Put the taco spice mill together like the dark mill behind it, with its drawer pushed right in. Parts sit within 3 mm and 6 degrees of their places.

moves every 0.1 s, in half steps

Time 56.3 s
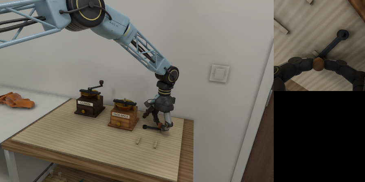C522 R537631466500600500457500590017t500477657i530613667m500517659r470615664e458503407

Rm500481490r500492505
Ri500499501r500492505
R500498500m500480489r500492505
R500486500r500492505
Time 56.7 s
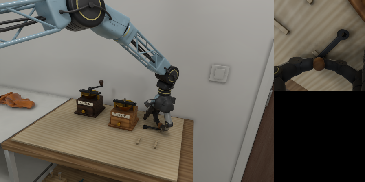C522 R537631466500600500457500590017t500478657i530608671m500518659r470606671e458503407

R499470501r500492504
R496440501
R493416501r500495502e477448497
R487398504
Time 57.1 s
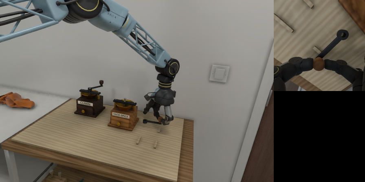C522 R537623466500600500457500590017t500478657i530608670m500518659r470598675e456495406

R479394510
R467396515
R455402520
R439414527499502501500
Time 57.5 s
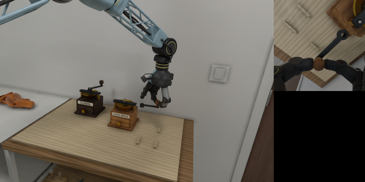C522 R530600469500600501457499590017t500478657i530608670m500518659r470596676e448481404

R426428531
R418452536499502501500
R419474535
R436492527499502501500
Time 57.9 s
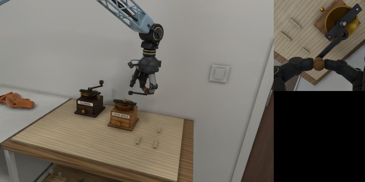C522 R514589476500600500459500591017t500478657i530608670m500518659r470596676e437471405

R460500517e472494514
R483506508e486502511
R494510503
hold
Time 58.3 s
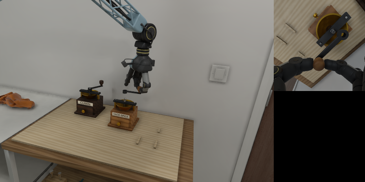C522 R509590479500600500459500591017t500478657i530608670m500518659r470596676e434470407

R501504499
hold
hold
R500502494
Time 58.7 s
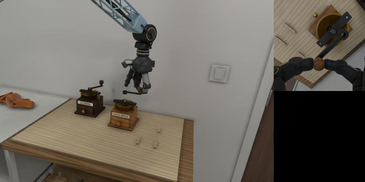C522 R509590479499600500459500591017t500478657i530608670m500518659r470596676e434471407

R501506490501500501500
R503510486503500503500
R506512486501500504500
R506512489501500504500
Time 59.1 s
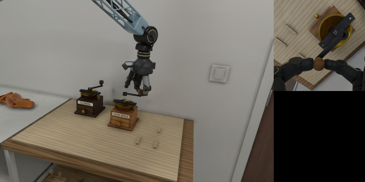C522 R509592476498600501459498591017t500478657i530608670m500518659r470596676e435470406

R503512494
R500512497
R499512499
R499512499
